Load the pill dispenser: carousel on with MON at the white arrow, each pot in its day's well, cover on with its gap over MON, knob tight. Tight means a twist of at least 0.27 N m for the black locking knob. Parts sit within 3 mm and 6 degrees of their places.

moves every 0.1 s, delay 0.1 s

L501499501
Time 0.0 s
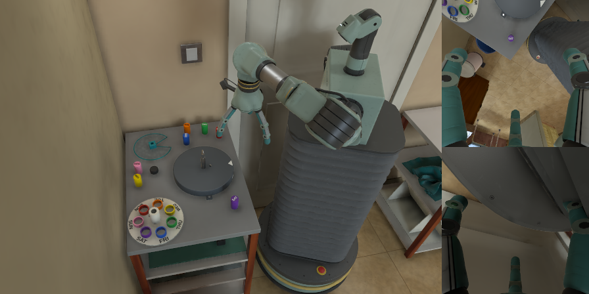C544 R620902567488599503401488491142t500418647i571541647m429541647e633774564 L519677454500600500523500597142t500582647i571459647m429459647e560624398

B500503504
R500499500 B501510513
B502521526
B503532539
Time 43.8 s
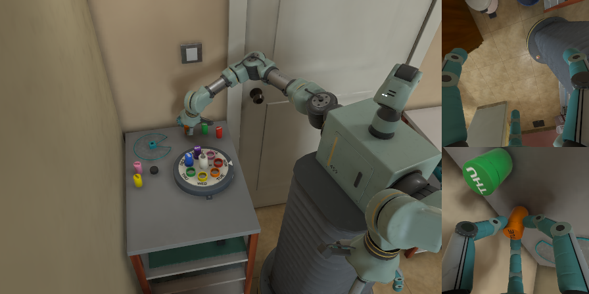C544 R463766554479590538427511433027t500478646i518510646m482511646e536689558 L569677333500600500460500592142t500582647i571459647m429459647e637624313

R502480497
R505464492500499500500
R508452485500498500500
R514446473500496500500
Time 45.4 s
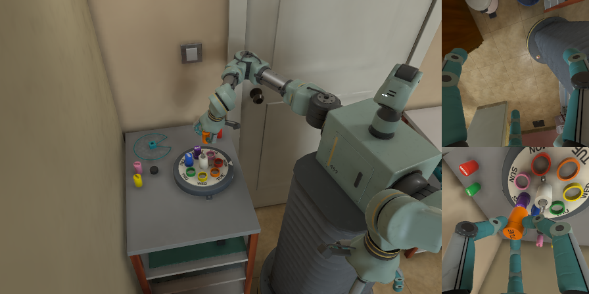C544 R488730501475591532440511421026t500479646i518510646m482511646e525682550 L569677333500600500460500592142t500582647i571459647m429459647e637624313

R523520455499496499500t500510496i488494494m512492494
R517536468499496499500t500507497i491496496m509493496
R512546479499496499500
R507545489
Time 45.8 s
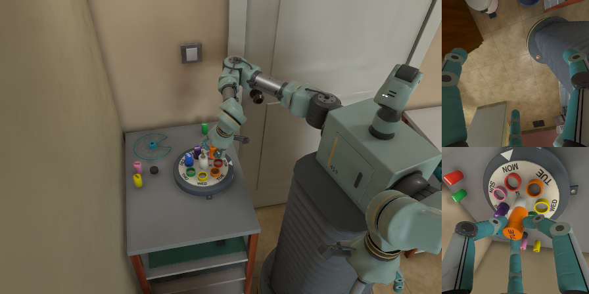C544 R494737487474591531444512418026t500478646i518510646m481510646e515682539 L569677333500600500460500592142t500582647i571459647m429459647e637624313

R504536495t500508497i491495496m510493495
R502522498t500510496i489494495m512492494
hold
Rt500508497i492495496m509494495
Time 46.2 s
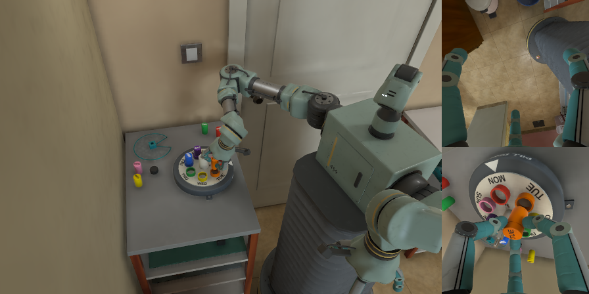C544 R495748485474592530445512417026t500478646i517510646m481510646e513690537 L569677333500600500460500592142t500582647i571459647m429459647e637624313

hold
hold
hold
hold
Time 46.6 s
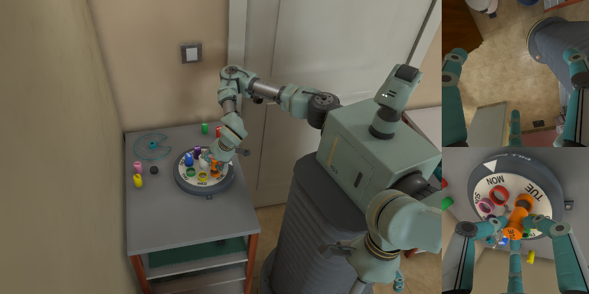C544 R495749485474592530445512417026t500478646i518510646m481510645e513690537 L569677333500600500460500592142t500582647i571459647m429459647e637624313

R501499501
hold
R501499501
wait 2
R501503501499499498500
R500507501498499497500
R500512501498500496500
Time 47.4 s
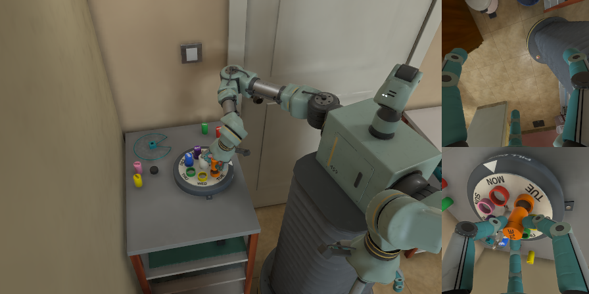C544 R495749485475592530445512417026t500478646i518510646m481510645e513690537 L569677333500600500460500592142t500582647i571459647m429459647e637624313

R500516500
R501517500
R501516500
R501511500
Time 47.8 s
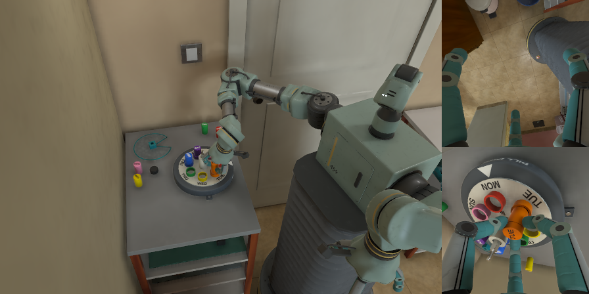C544 R495755485478593528446512417026t500478646i518510646m481510645e514693538 L569677333500600500460500592142t500582647i571459647m429459647e637624313

hold
hold
hold
hold
Rt500506498i494496497m506495497
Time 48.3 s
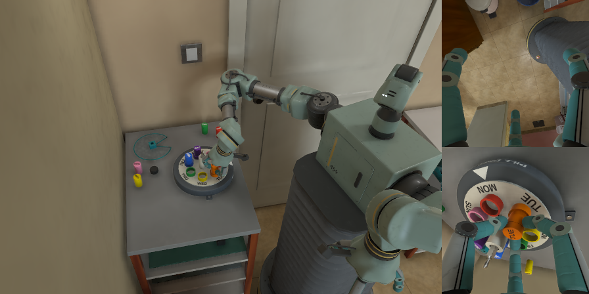C544 R495757485478593528446512417027t500478646i518510646m481510646e514695538 L569677333500600500460500592142t500582647i571459647m429459647e637624313

Rt500502499i498498499m502498499
Rt500499500i501500500m499500500
Rt500498500i502501500m498501500
Rt500497500i503502500m497502500
Rt500497500
Ri503502500
Rt500498500i503502500m498501500
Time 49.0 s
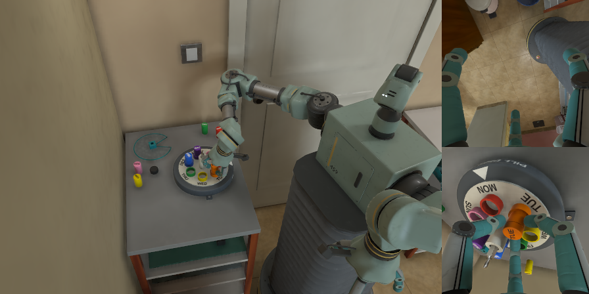C544 R495757485478593528446512417035t500474646i521512646m478512646e514695538 L569677333500600500460500592142t500582647i571459647m429459647e637624313

R501498500t500496501i505503501m496503501
R501491500t500495501i505503501m495503501
R501481501t500496500
R501465502501502500500
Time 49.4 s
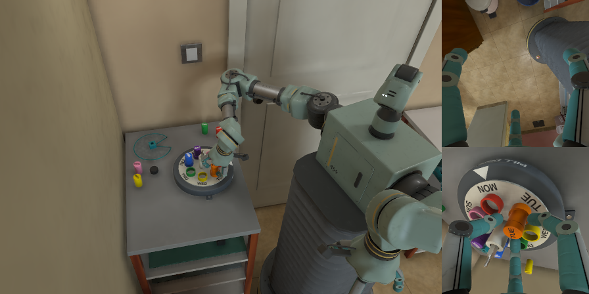C544 R495756485478593528446512417045t500469647i526515647m474515647e514695538 L569677333500600500460500592142t500582647i571459647m429459647e637624313

R500452505502504500500
R498446512503506500500
R497447521504507499500
R495458534504507499500
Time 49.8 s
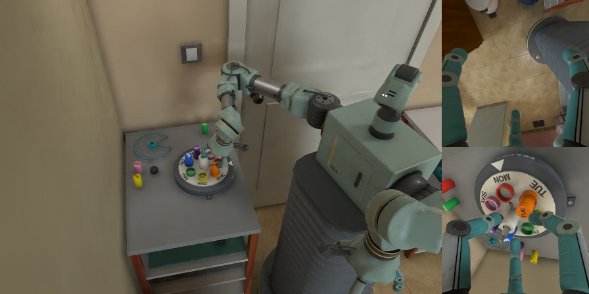C544 R495742487479593531442514419047t500468646i527515647m473516647e514687538 L569677333500600500460500592142t500582647i571459647m429459647e637624313

R493472546505508499500
R490489557505508500500
R489503565506508500500
R488512569506508500500
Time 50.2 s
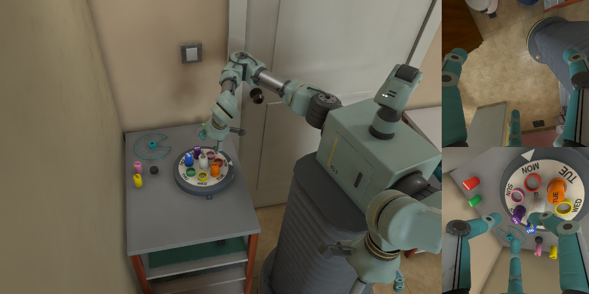C544 R492734501482591537436518425047t500468646i527515647m473516647e520681546 L569677333500600500460500592142t500582647i571459647m429459647e637624313

R488516570506509500500
R488517570506509501500
R488518570506509501500
R488519570506508501500
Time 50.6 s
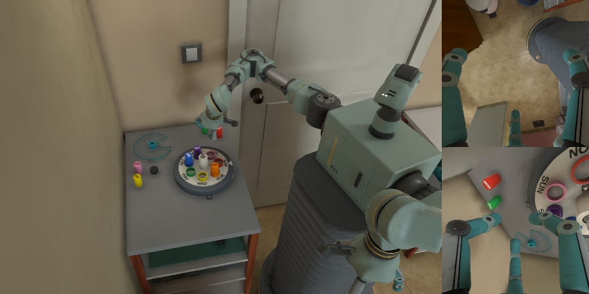C544 R488739523487589544429522433047t500468646i527515647m473516647e532684556 L569677333500600500460500592142t500582647i571459647m429459647e637624313

R488520569506508501500
R489522565506507502500
R490523559506507502500
R493523545
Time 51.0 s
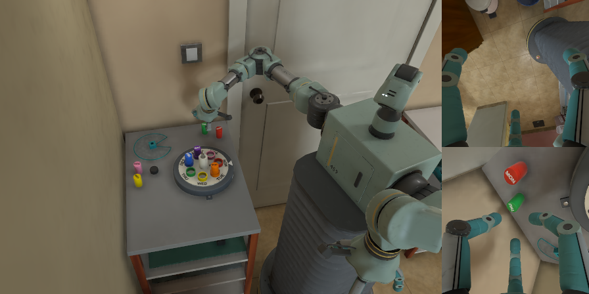C544 R484746545490586550423526441047t500468646i527515647m473516647e541685561 L569677333500600500460500592142t500582647i571459647m429459647e637624313

R496520530503503501500
R498513515
R500507506
hold
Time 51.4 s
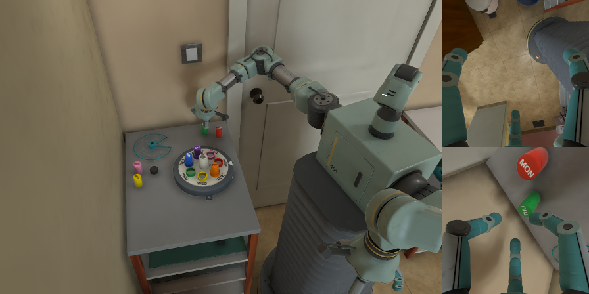C544 R483752555491584553421527445047t500468646i527515647m473516647e543685563 L569677333500600500460500592142t500582647i571459647m429459647e637624313

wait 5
R502498499
hold
hold
hold
R501504499
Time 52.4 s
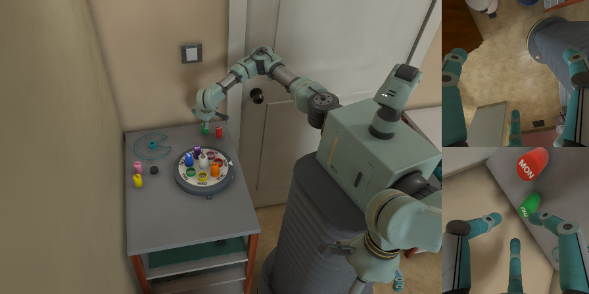C544 R483753555491584554421527445047t500468646i527515647m473516647e543685563 L569677333500600500460500592142t500582647i571459647m429459647e637624313

R501512499
R502522499
R502528499t500503500i498499500m503499500
R502528500i495498499m505498499
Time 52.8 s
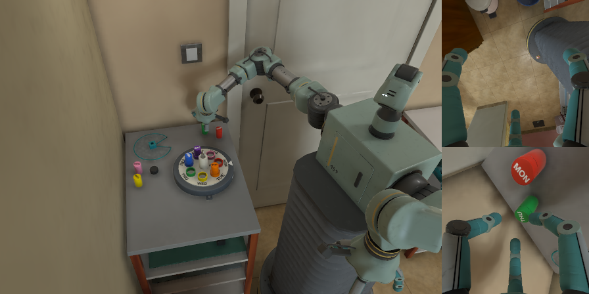C544 R483757555491584554421527445047t500468646i527515647m473516647e543685562 L569677333500600500460500592142t500582647i571459647m429459647e637624313

R501524500i498499500m502499500
R501516500t500504499i495497498m505497498
Rt500501500i501500500m499500500
hold
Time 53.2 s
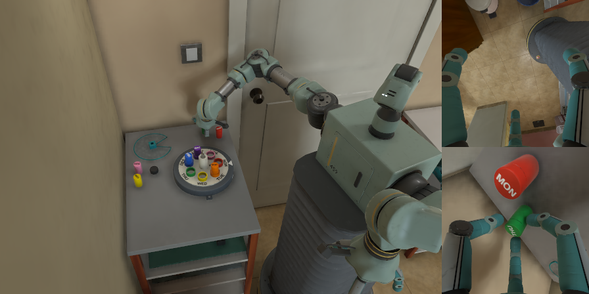C544 R483765555491584554421527445038t500473646i523513646m477513646e541687561 L569677333500600500460500592142t500582647i571459647m429459647e637624313

Rt500503501i498499501m502499501
hold
Rt500505500i496498500m504498500
Rt500506500i496498500m504498500
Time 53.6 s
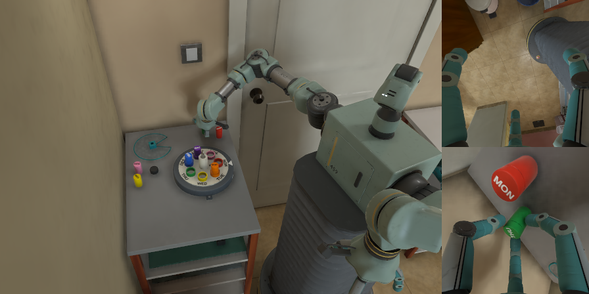C544 R483766555491584554421527445034t500475647i522513647m478513647e540687561 L569677333500600500460500592142t500582647i571459647m429459647e637624313

Ri496498500m504497500
Rt500504498i496497498m505497498
Rt500507496i491495495m510494495
Rt500511494i487492493m514491492
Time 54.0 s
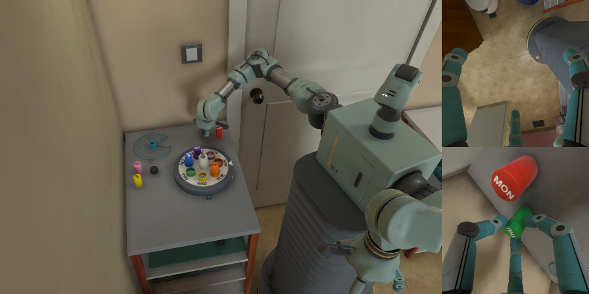C544 R483766554491584554421527445029t500478647i519511646m480512647e540687561 L569677333500600500460500592142t500582647i571459647m429459647e637624313

Ri488493494
hold
Ri488494494m513491493
Rt500511495i487494494m513490493
hold
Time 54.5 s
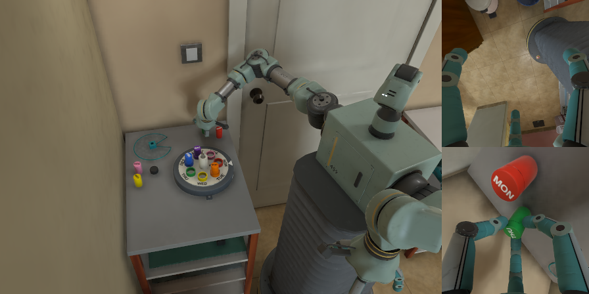C544 R483766554491584554421527445027t500479646i518510645m482512646e540687561 L569677333500600500460500592142t500582647i571459647m429459647e637624313

Ri487493493
hold
R501497500
R501490499
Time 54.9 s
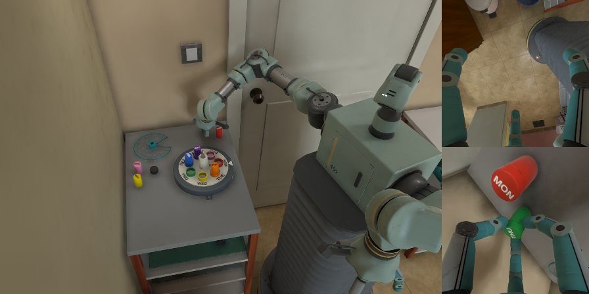C544 R483766554491584554421527445026t500479646i518510645m481512646e540687561 L569677333500600500460500592142t500582647i571459647m429459647e637624313

R501481498500499500500
R500466492499495499500
R500453484498490499500
R498447471496485499500i488494494m513489492
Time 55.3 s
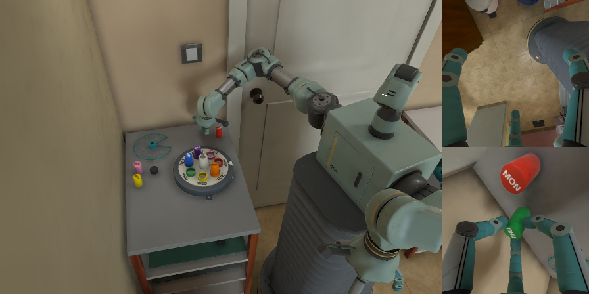C544 R483760553490584553423527443026t500479646i517510645m481512646e541686562 L569677333500600500460500592142t500582647i571459647m429459647e637624313

R496448459495481498500
R494455447495479498500
R493463439496478499500
R492471433497477499500
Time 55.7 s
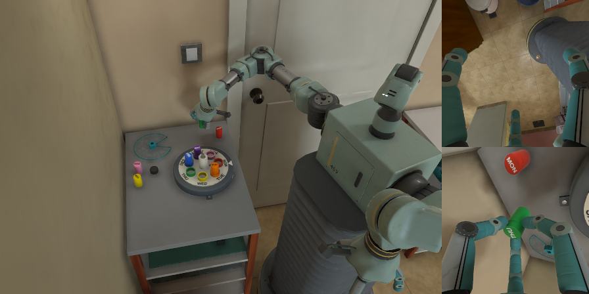C544 R481744540482587545436525427026t500479646i517510645m481511645e543684562 L569677333500600500460500592142t500582647i571459647m429459647e637624313

R492476430497477500500
R492478430497477500500
R492479430498477501500
R492482429498477502500e461498469
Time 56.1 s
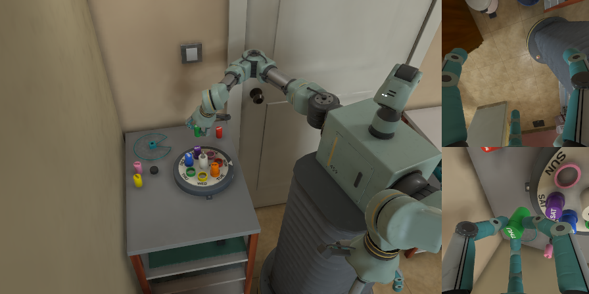C544 R477737519472589537457522413026t500479646i517510645m481511645e534685557 L569677333500600500460500592142t500582647i571459647m429459647e637624313

R492486429499478502500
R493497434499479502500
R494509442500480502500
R496524455500482503500i489494495m513488493
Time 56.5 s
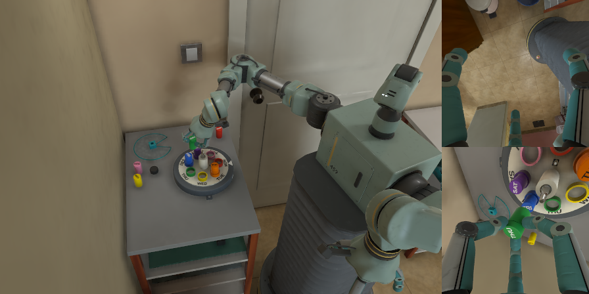C544 R474734497462588528478521405026t500479646i517510645m481511645e522685547 L569677333500600500460500592142t500582647i571459647m429459647e637624313

R498535468500483503500
R500537481500487503500
R500532491500491502500
R501520496
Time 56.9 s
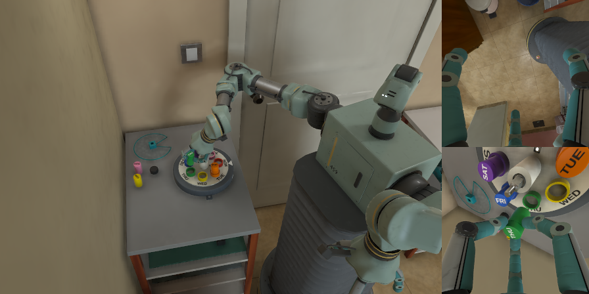C544 R473744486456587521494521402026t500479646i517510645m481511646e517690542 L569677333500600500460500592142t500582647i571459647m429459647e637624313

R501510499
hold
hold
hold
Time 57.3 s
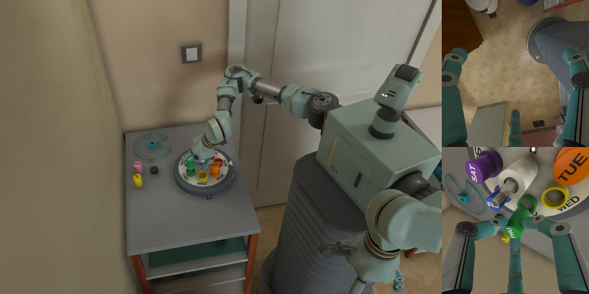C544 R472748485454587520497521402026t500479646i517510645m481511646e517693542 L569677333500600500460500592142t500582647i571459647m429459647e637624313

hold
hold
hold
R501498501
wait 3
R500502500501500498500
R499506500501500496500
R499512499502500495500
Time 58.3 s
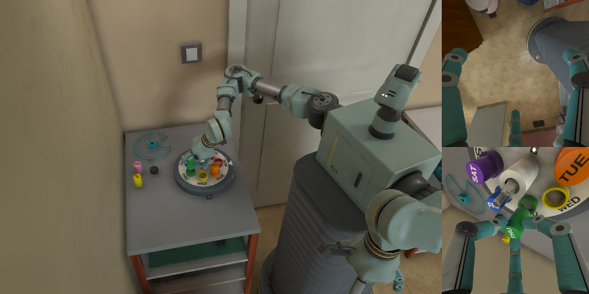C544 R472749486455587520497521402026t500479646i517510645m481511646e517693542 L569677333500600500460500592142t500582647i571459647m429459647e637624313

R499516499502500495500t499512495i491493496m514488492
R500518499501500497500
R501517500
R501512501
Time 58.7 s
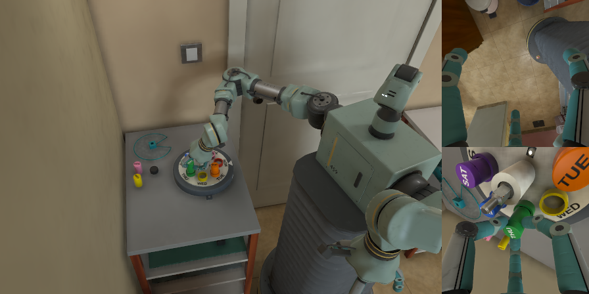C544 R472754485460589522498523403026t500479646i517509645m481511646e516694540 L569677333500600500460500592142t500582647i571459647m429459647e637624313

hold
hold
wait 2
Rt500506498i495497498m507494497
Rt500501500i499500500m501500500
